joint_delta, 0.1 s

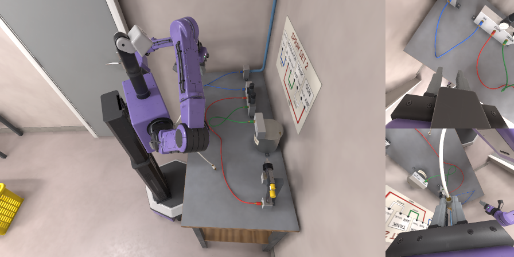R joints 157 46 88 101 9 -132 75, 306 -136 575, 26 22 -94, -66 75 0, 15. L joints 119 85 80 126 -58 -105 75, 456 335 283, 38 0 -93, 0 -100 0, 34. Torso joints 734. Base. Camera 86 -809 1080, 13 62 -77, 93 -35 -12

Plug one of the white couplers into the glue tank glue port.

R500500499499501499500485 B500500500
